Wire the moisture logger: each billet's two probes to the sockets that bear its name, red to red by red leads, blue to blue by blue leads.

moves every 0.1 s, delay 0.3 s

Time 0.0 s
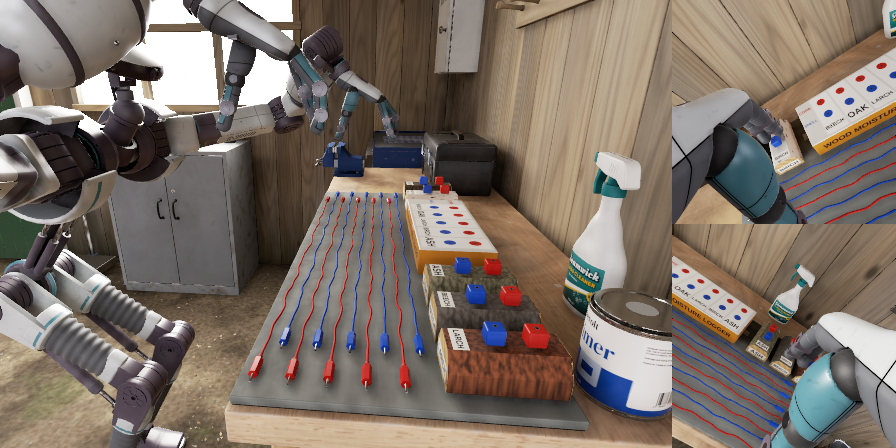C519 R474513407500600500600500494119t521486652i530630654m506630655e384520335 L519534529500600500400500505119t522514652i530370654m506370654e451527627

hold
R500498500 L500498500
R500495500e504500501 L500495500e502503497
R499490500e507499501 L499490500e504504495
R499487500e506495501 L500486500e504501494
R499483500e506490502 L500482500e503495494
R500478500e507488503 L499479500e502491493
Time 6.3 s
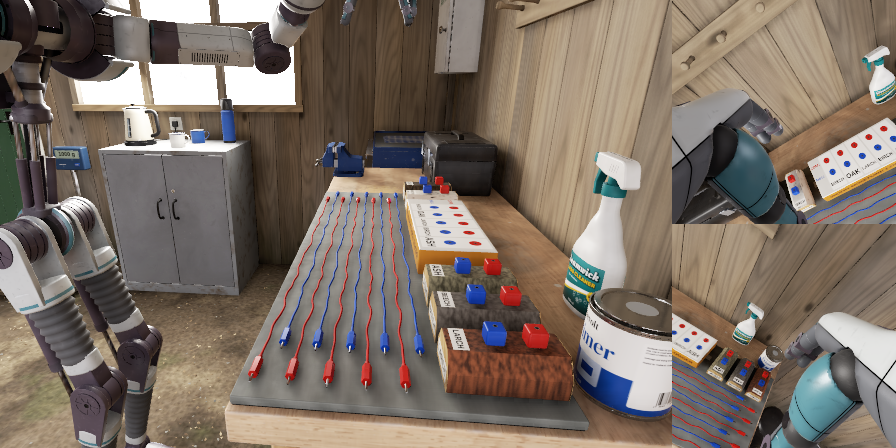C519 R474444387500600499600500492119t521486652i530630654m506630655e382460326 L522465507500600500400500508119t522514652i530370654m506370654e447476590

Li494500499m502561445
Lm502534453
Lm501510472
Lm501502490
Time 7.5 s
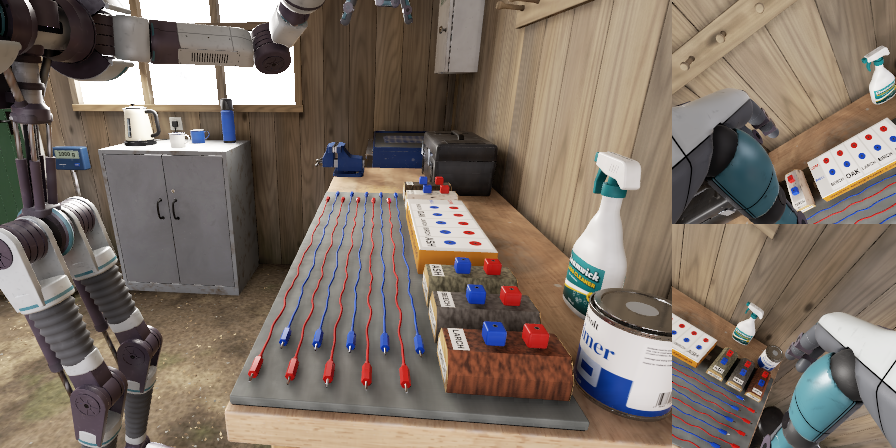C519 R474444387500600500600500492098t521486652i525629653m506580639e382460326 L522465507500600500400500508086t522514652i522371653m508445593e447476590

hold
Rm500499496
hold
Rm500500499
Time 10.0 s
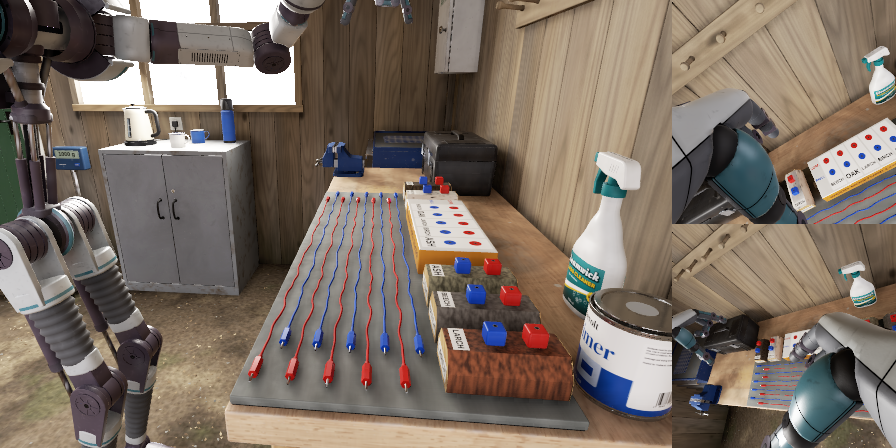C519 R471440428479526594586550506085t521486652i522629653m508554593e379480325 L522465507500600500400500508086t522514652i522371653m508445593e447476590

R505478495535505526500e492523500
R509478489535504528500
R512481482536503531500
R515481477536502532500
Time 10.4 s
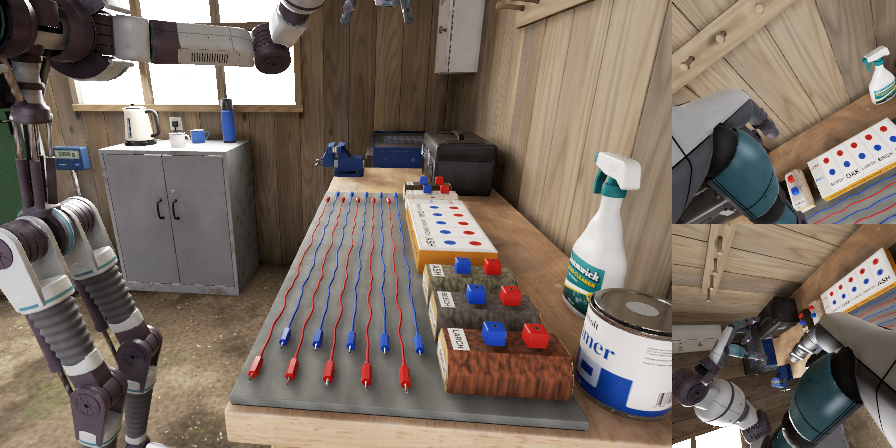C519 R472429429485476596567569528085t521486652i522629653m508554593e376489325 L522465507500600500400500508086t522514652i522371653m508445593e447475590

R518485472537501532500e490522502
R521491468538500532500e491526503
R524497466538499532500e492526504
R527503466539499532500e494528507
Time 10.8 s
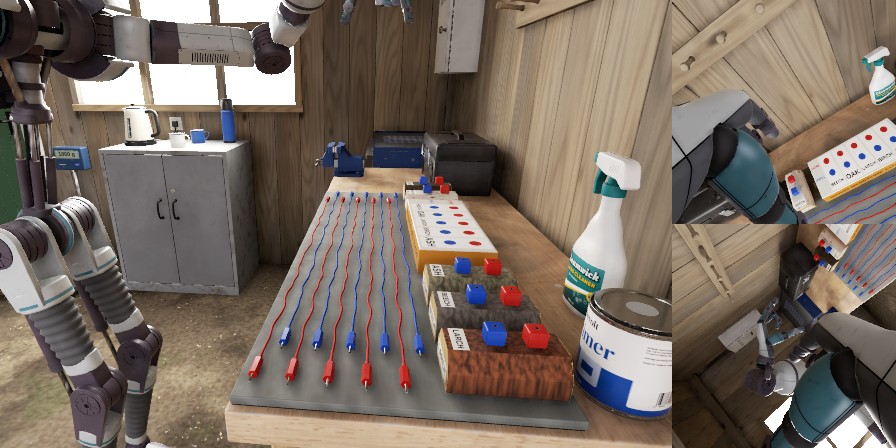C519 R481418417516426565530566569085t521486652i522629653m508554593e371497325 L522465507500600500400500508086t522514652i522371653m508445593e447476590

R529508467541499530500e496532510
R530517470541499529500e499537514
R530528474539500528500e502542518
R528534478537501526500e502544521
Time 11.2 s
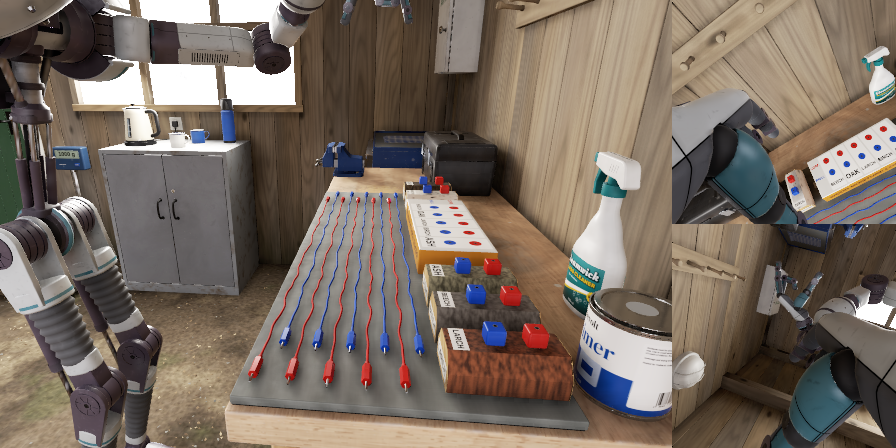C519 R494420400554418518505525597085t521486652i522629653m508554593e368508327 L522465507500600500400500508086t522514652i522371653m508445593e447475590

R525542483534501525500
R521550488532501525500
R517556493530501526500
R513562497528500526500e497544529
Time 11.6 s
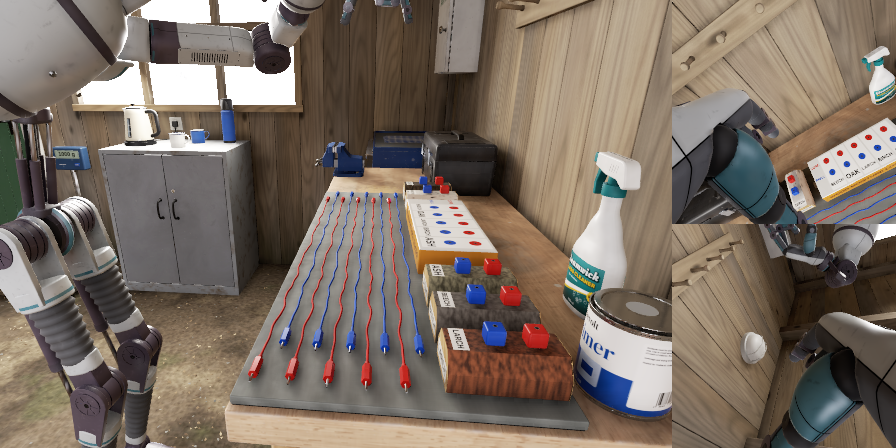C519 R507437389582446481505474596085t521486652i522629653m508554593e369525335 L522465507500600500400500508086t522514652i522371653m508445593e447476590

R507565501526499526500e495543531
R503570504524499527500e492540530
R498570505522499527500e490535528
R494571504520499526500e487531526
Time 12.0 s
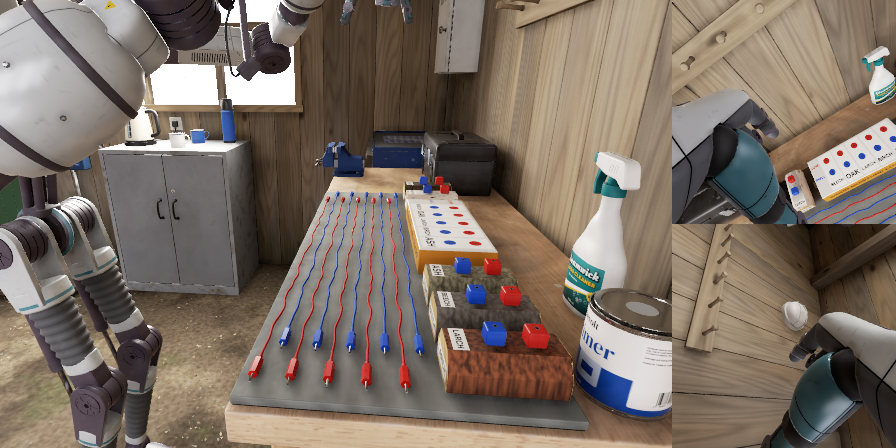C519 R513466387595493469521443579085t521486652i522629653m508554593e367543346 L522465507500600500400500508086t522514652i522371653m508445593e447476590

R490572502518500526500e485527522
R487571498517502526500e483522518
R484570493515505525500e482518514
R481567488513507525500e481514510
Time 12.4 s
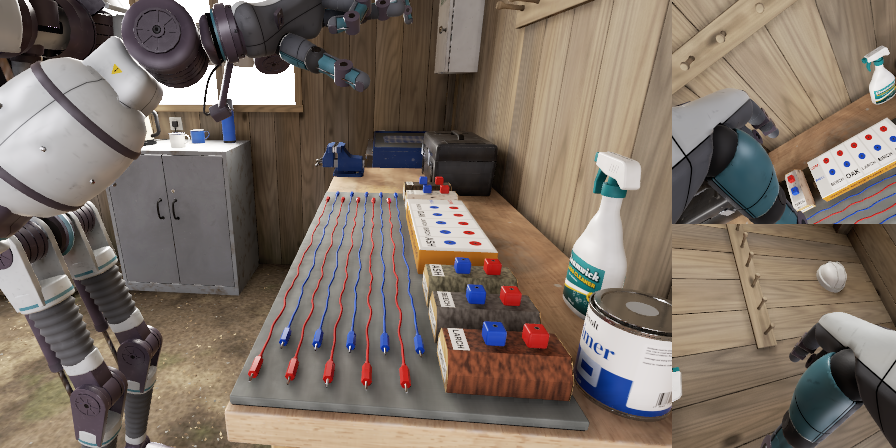C519 R509499389589538475545435561085t521486652i522629653m508554593e361556357 L522465507500600500400500508086t522514652i522371653m508445593e447476590

R479567482511509524500
R478563477510511523500
R476560474509512522500e482504500
R474554472507514520500e482502497
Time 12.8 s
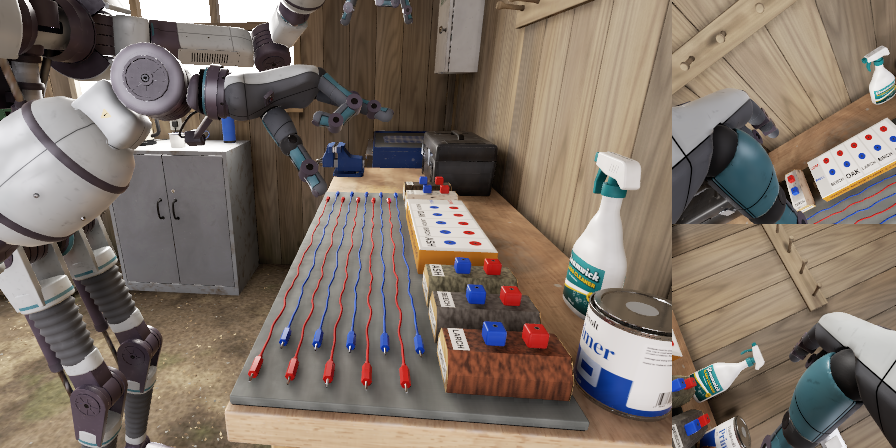C519 R501527384570568477569444546085t521486652i522629653m508554593e352563362 L522465507500600500400500508086t522514652i522371653m508445593e447476590

R473548471505515518500e484501497
R473543472504514517500e486500498
R474537474503514515500e487499497
R476531475502514513500e489498497
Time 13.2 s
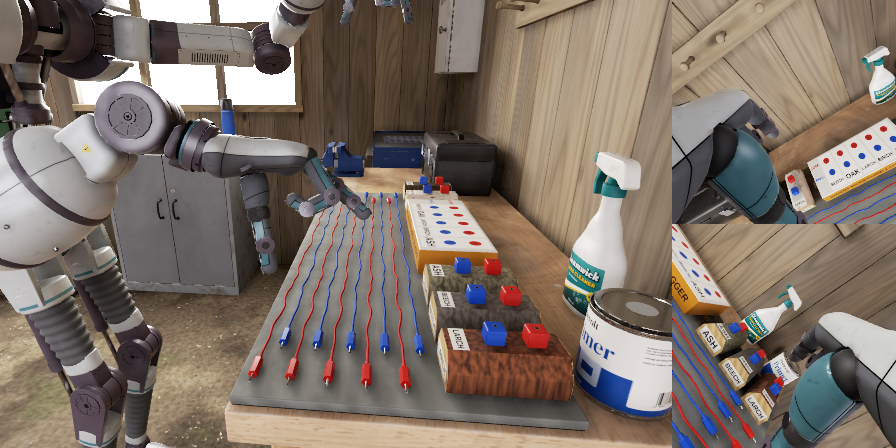C519 R489552372542587476590464524085t521486652i522629653m508554593e343565361 L522465507500600500400500508086t522514652i522371653m508445593e447476590

R478528478502513511500e490499497
R481521481501511509500e491499497
R483519484501509508500e492499497
R486513487500507506500e494498497
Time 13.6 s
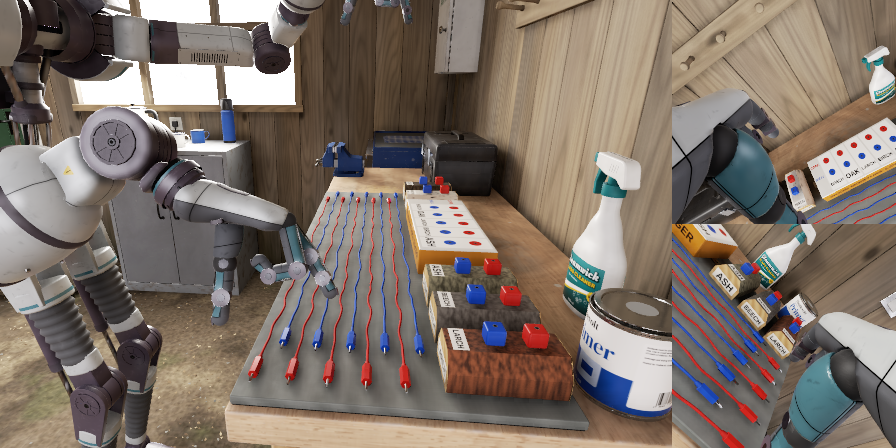C519 R476568360517595474598483502085t521486652i522629653m508554593e338564360 L522465507500600500400500508086t522514652i522371653m508445593e447476590

R490509491500505504500e496499498
R493506495500504503500e498500499
R497503498
R500500499
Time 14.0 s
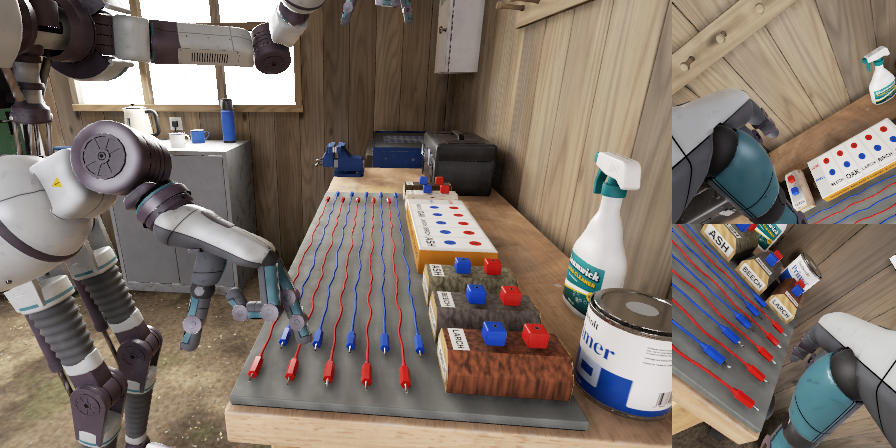C519 R470574355507596474599491492085t521486652i522629653m508554593e335564359 L522465507500600500400500508086t522514652i522371653m508445593e447476590

hold
hold
hold
Rt500502501i500491502 L499504503t500498501i499509502
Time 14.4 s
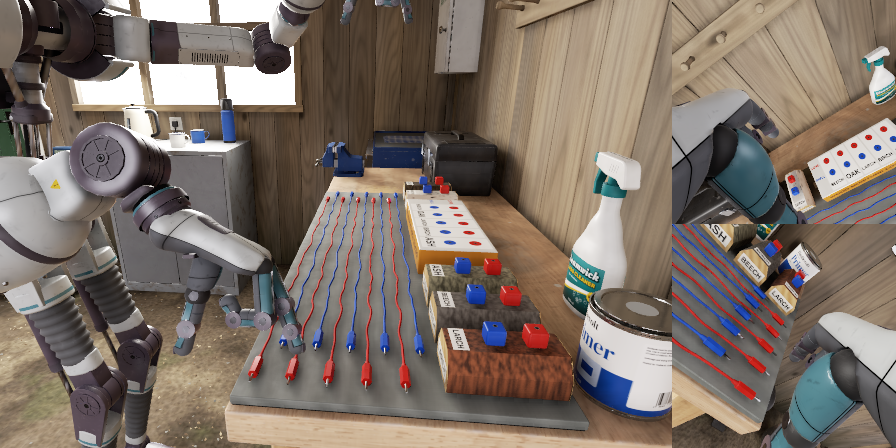C519 R470574355506596473599491491085t521486652i522629653m508554593e335564359 L522465507500600500400500508086t522514652i522371653m508445593e447476590

Rt500505501i500487502 L497508507t500495501i499513502
Rt500508501i500486501 L494516513501500500500t500492502i500515502
Rt500511501i500488500 L491522518t500489501i500512500
Rt500512501i500489500 L489526521t500488501i500511500
Ri500489498 L489527522501500499500i500511498
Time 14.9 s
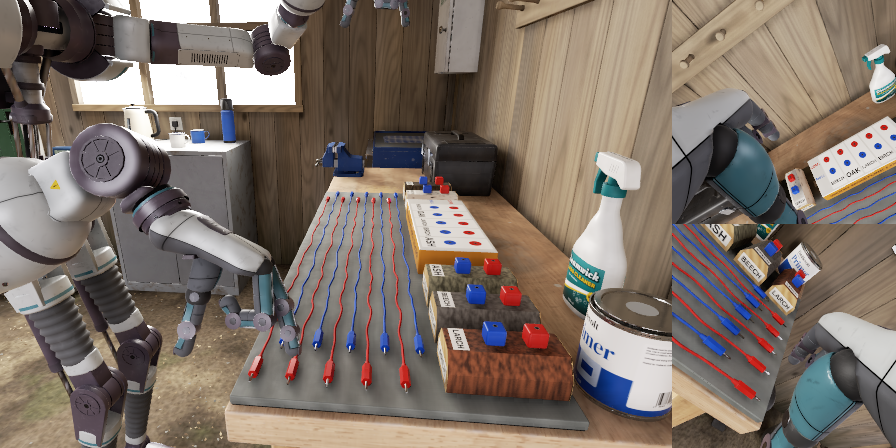C519 R470575355506596473599491491078t522489652i522619655m508554593e335564359 L521468509500600500400500508078t522511652i521381654m508445593e445478593

Rt500505499i500489493 L489528522i501511492
Rt499506499i501490487 L489528522501500500500t500498498i502511487
Rt500509499i503491483 L489528521501500500500t500496499i503509483
Rt500509498i503491487 L489528521502500500500t499492499i502509488e479511525
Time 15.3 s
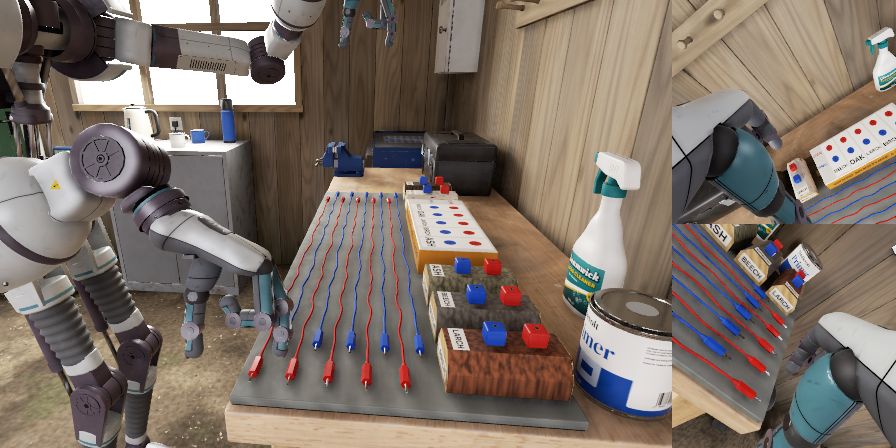C519 R470574355506596473599491491057t522502654i522604653m508554593e335564359 L517479518501600502400501508057t522497655i522396654m508445593e438486604

Rt501509493i502491493 L489529521t500491498i502509493e478509524
Rt502511486i501490499 L489528522501500500500t500490493i501510499
Rt502511482i501489500 L490529521501500500500t502489485i501510500
Rt501510486i501489500 L490529521502500500500t502488482i501511500
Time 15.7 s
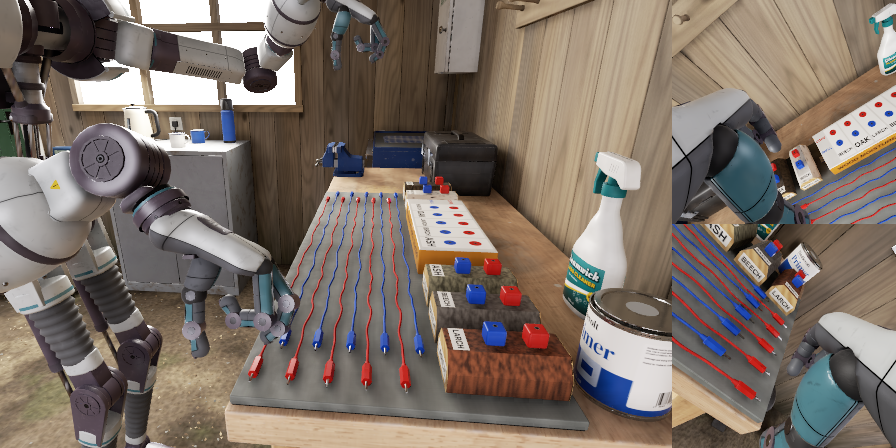C519 R470574355506596474599491491041t522512652i525591635m508554593e335564359 L512491527502600504400502509044t521492653i525409636m508445593e429492615

Rt501509493i501495500 L490529521502500499500t502489486i501505500
Rt500509498i500495500 L490529521t501490493i501505500
Rt500508499i500498500 L489530520502500500500t500491498
Rt500507499 L489529520502500499500i500502500
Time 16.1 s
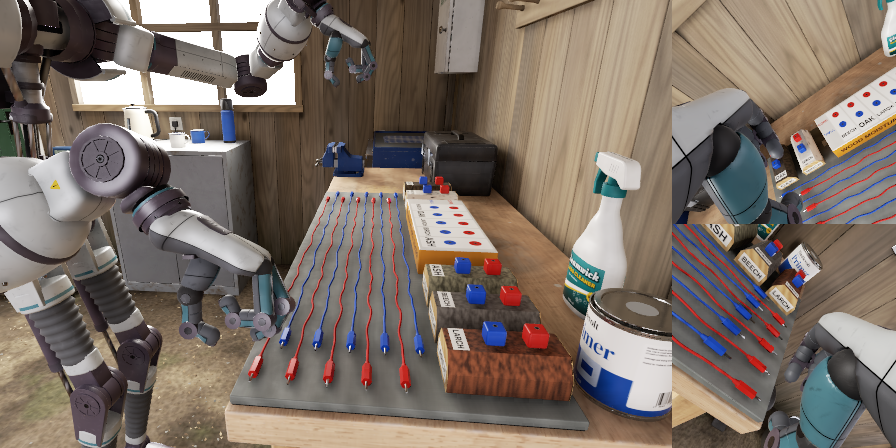C519 R470574355506596473599491491019t524526634i526578635m508554593e335564359 L507505538503600507400502509021t524475635i526422635m508445593e419497624

Rt500507500i500499500 L490530520502500499500t500493500
Rt500503500 L490530520502500499500t500492500e476501518
Rt500503500 L491530519502499499500t500496500e477499517
Rt500503500 L491531519502500500500t500497500
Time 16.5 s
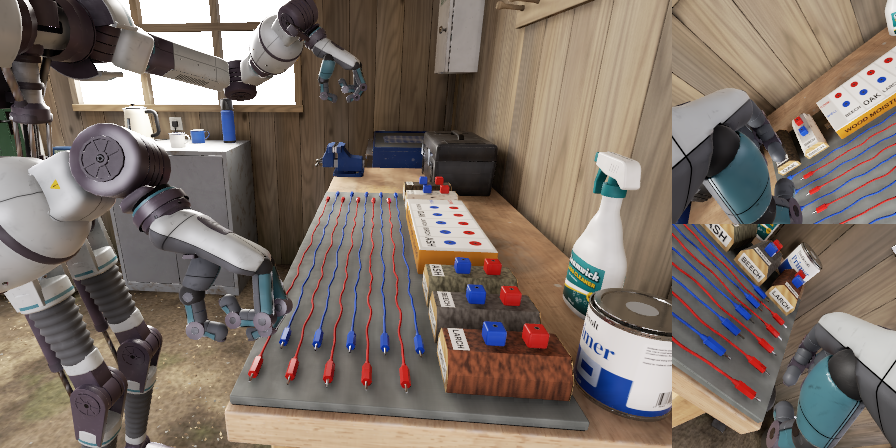C519 R470574355506596474599491491009t524536633i526576635m508554593e335564359 L502518546504599509400503509011t524466633i527424636m508445593e408500632

Rt500499500i500499500 L491530519502500499500t500497500
Rt501502499i501497499m500500498 L490531518502500499500t500499499i500503499
Rt500501500i500499500m500500499 L491532517502500499500i500501500
Rt500502500 L491532517503500499500t500499500i500499500
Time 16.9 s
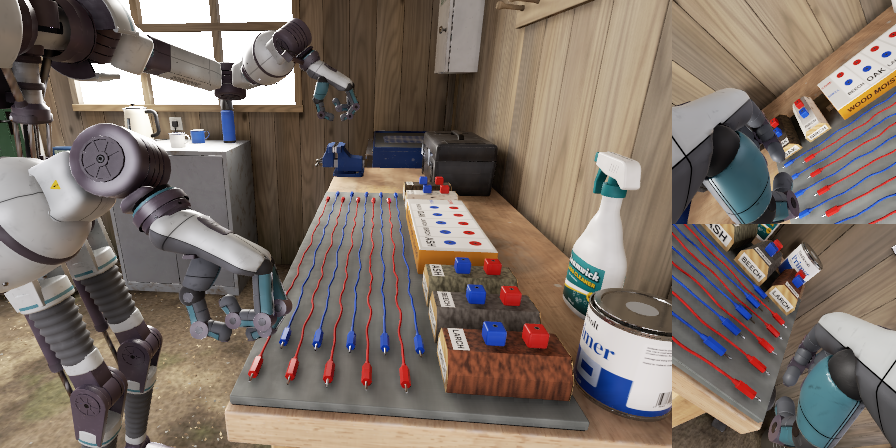C519 R470574355506596473599491491006t524539633i526575635m508554593e335564359 L499530554505599512400504509006t524461634i527424636m508445593e397500639

Rt500502500i500502500m500500501 L492533517503500499500i500499500
Ri500501500 L492533516503500499500
Rt500501500 L492533515503500498500
L493533513503500498500
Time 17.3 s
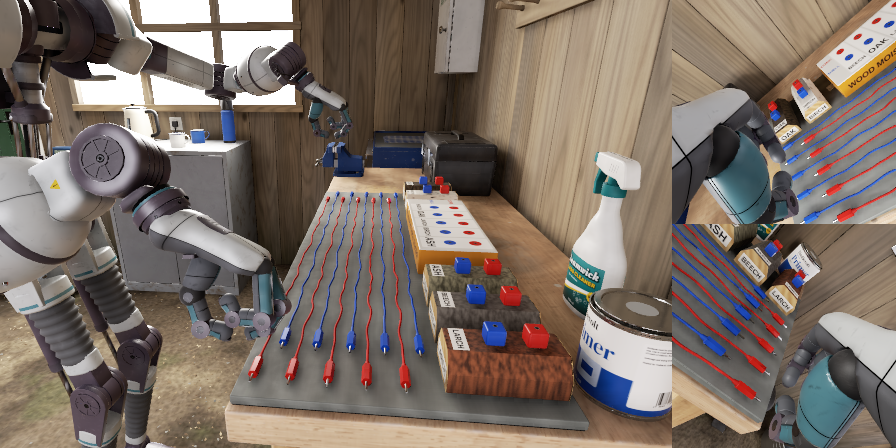C519 R470574355506596473599491491004t524540633i527574635m508554592e335564359 L494544562507598516401505509004t524460633i527425635m508445593e389500644

L494534512503500499500
L495535510503499499500e492503503
L496534508503499498500
L497530506
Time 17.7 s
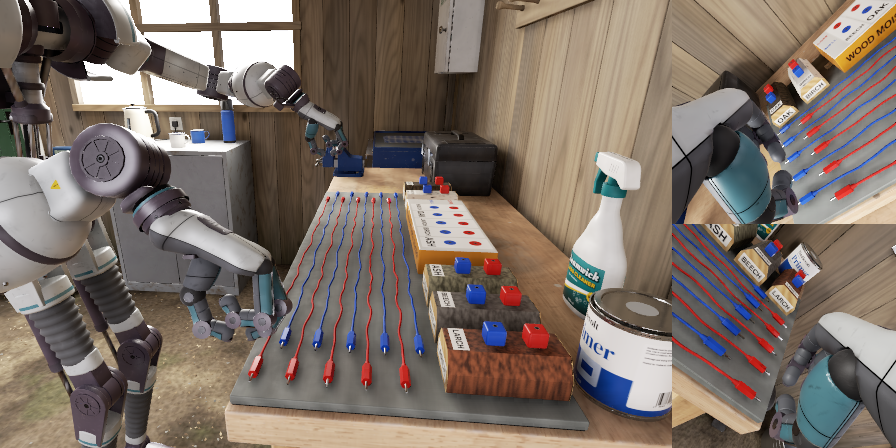C519 R470574355506596473599491491003t524541633i527575635m508554593e335564359 L491560569509597521401507509003t524459633i527425635m508445593e383501646

L498523503502500499500
L500513501
L500506499
hold
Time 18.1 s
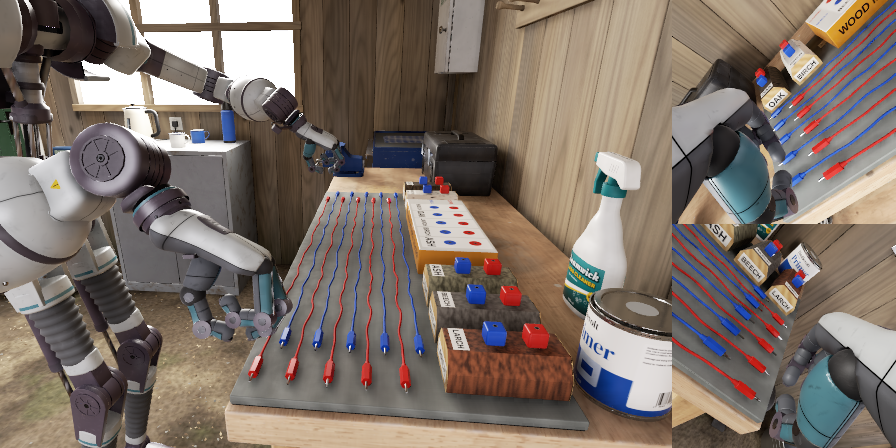C519 R470575355506596473599492491003t524541633i527575635m508554593e335564359 L489572572510597524401508509003t524459633i527425635m508445593e381504646

hold
hold
R501503502 L500502499
R502506504501500500500 L501506496499500500500
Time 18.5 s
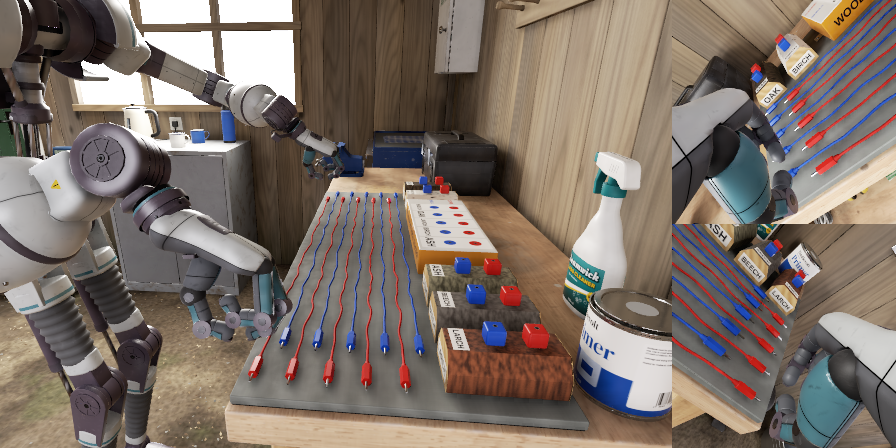C519 R470574355506596473599491491003t524541633i527575635m508554593e335564359 L490574571511596525401509509003t524459633i527425635m508445593e381505646

R503511507503499500500 L502512492497501501500
R504515508505499500500 L503516490496501501500
R504518509506499500500 L503519489495501502500
R504519509507499500500 L503520489494501502500
R504519507506500500500 L502520492495500501500
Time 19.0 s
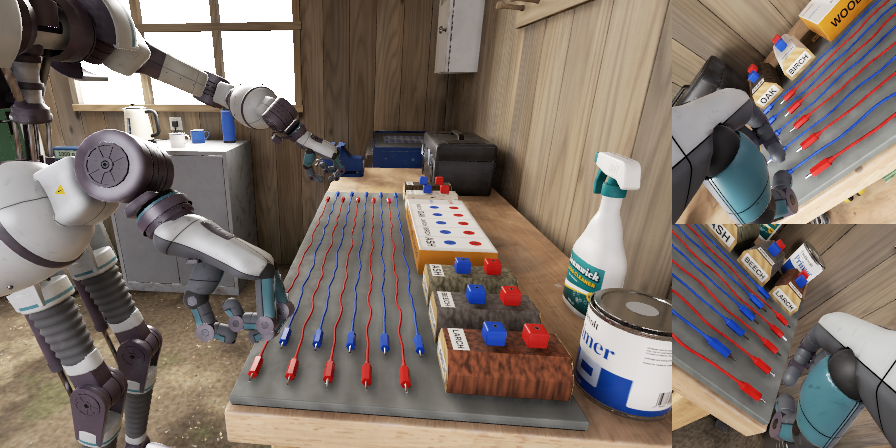C519 R471579357506597477599492491003t524541633i527575635m508554593e335565361 L490579568510597521401508509003t524459633i527425635m508445593e382508644

R503518505504500500500 L501518494496500500500
R501515503 L501516496
R500511501 L501512498
R500508500 L500508499
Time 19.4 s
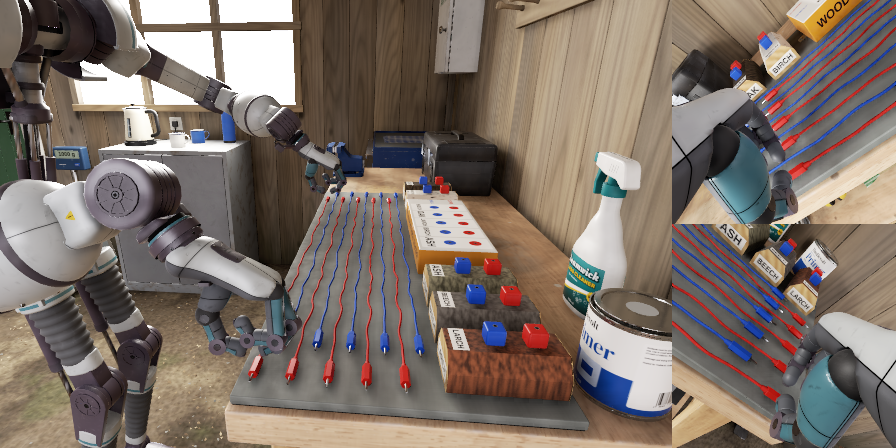C519 R473587361505599486599493491003t524541633i527575635m508554593e335568365 L491588564508599514401507509003t524459633i527425635m508445593e383512642

R500505500 L500505500
L500504500
hold
hold
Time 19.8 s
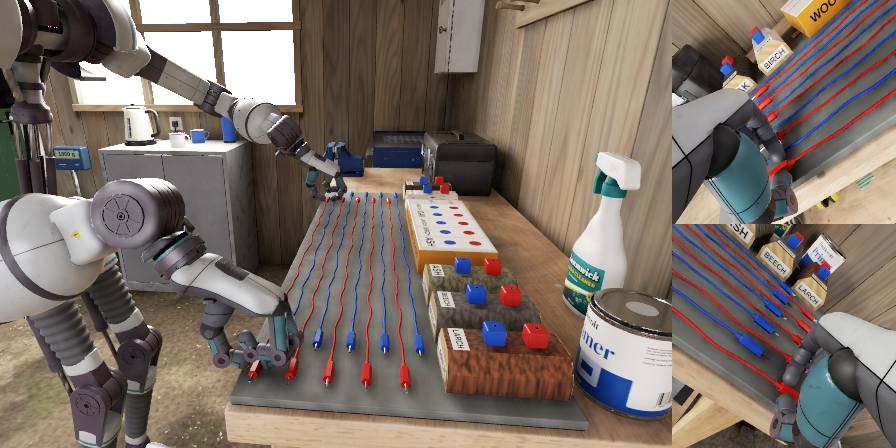C519 R473590361506599486599493492003t524541633i527575635m508554593e334568366 L491591564509599514401507509003t524459633i527425635m508445593e383514641

Rt500501501i500499501 Lt500499501i500502501
Rt500504501i500496501 Lt500496501i500504501
hold
Rt500504500i500496500 Lt501496500i501505500
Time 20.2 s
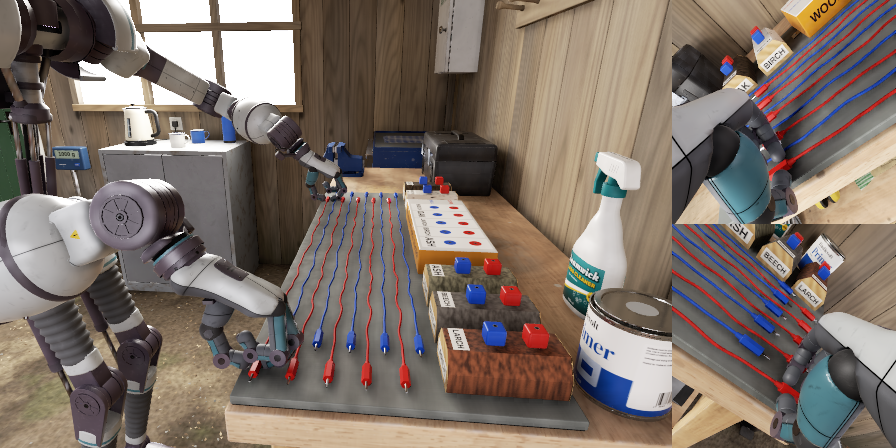C519 R473590361506599486599493491003t524542633i527575635m508554593e334568366 L491591564509599513401507509003t524458633i527425635m508445593e383514641

Rt500499500i500500501 Lt501501500i500501500
Rt500501499i500498499m500500498 Lt501499499i501503499m500500499
Rm500499496 Lt501497499m500501496
Rt501502499i501497499 Lt501497499
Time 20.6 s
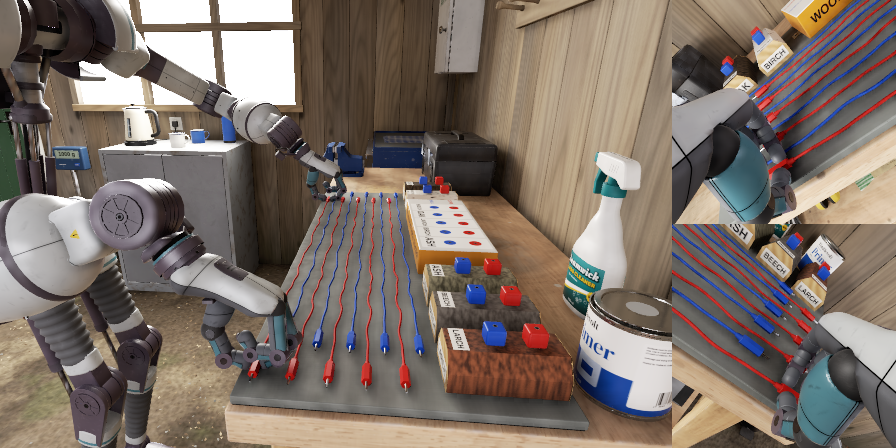C519 R473590361506599486599493491000t524544633i527573635m508554592e334569366 L492591564509599513401508509000t524456633i527428635m508445592e383514641

Rm500500496 Li500503499m500500496
Rm500500496 Lm500500496
hold
Ri500498500m500500496 Lm500500496
hold
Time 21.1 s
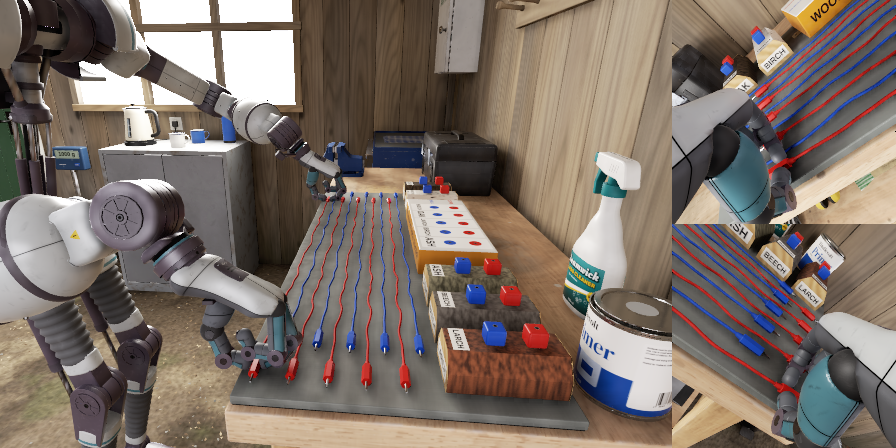C519 R473590361506599486599493491000t524545632i527572634m509554588e334569366 L492591564509599513401508509000t524455633i527428635m508446588e383514641

Rm500500496 L499503500500500501500m501500496
hold
Rm500501498 Lt500499500i500502500m501500500
Lt501502500i500498500m500500506
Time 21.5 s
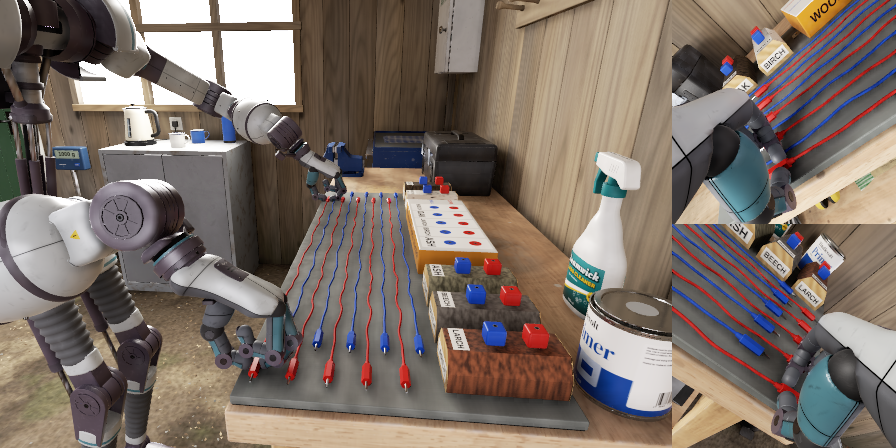C519 R473590361506599486599493491000t524544632i527572634m509554583e334569366 L492591564508599513401507509000t524455633i527428634m508446583e383514641

Lt500504501i499496501m499499509
Lt500505501m499500508
Lt500505501i499496501m499500506
Lt500505501i499496501m500500503
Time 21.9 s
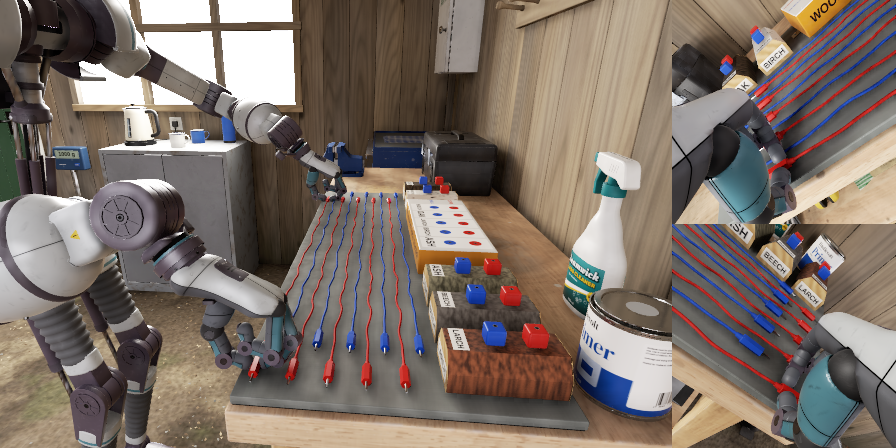C519 R473590361506599486599493492000t524544632i527572634m509555581e334569366 L491591564508599513401507509000t524456632i527427634m509446587e383514641

L500502499i499496502
L500501498t501504502
L500501497
L500502497
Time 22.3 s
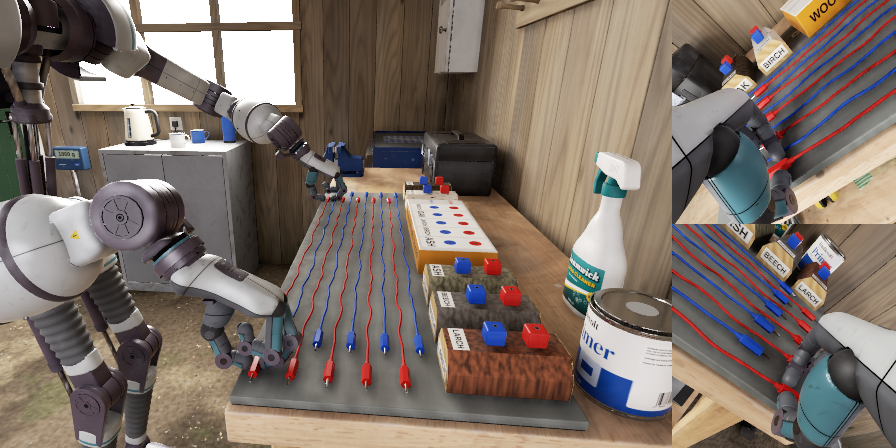C519 R473590361506599486599493492000t524544632i527572634m509555581e334569366 L491591564508599513401507509004t524459632i526424635m508446593e383514641

L500503498
L500504499
Lt500496500i500503500
Lt500494500i501505500
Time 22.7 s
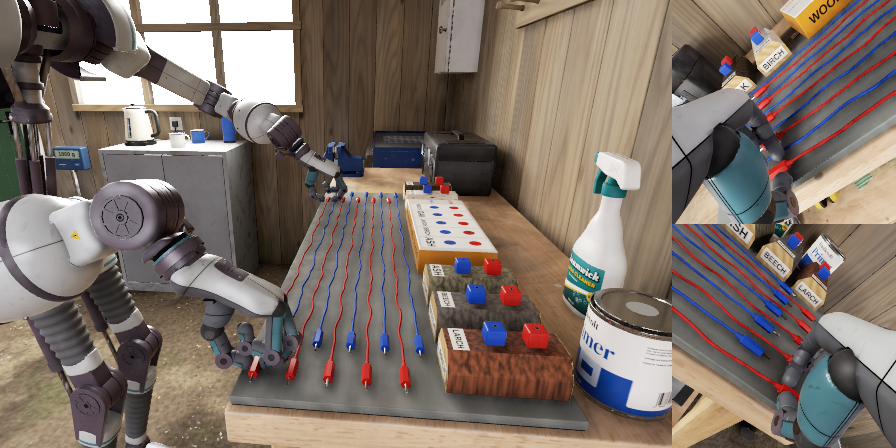C519 R473590361506599486599493492000t524544632i527572634m509555581e334569366 L491591563508599513401507509007t524461633i526423636m509446593e383514641

hold
L499504499i500505500
Lt500498500i500505500
Lt500502500i500500501
Lt501499499i501502499m500500499
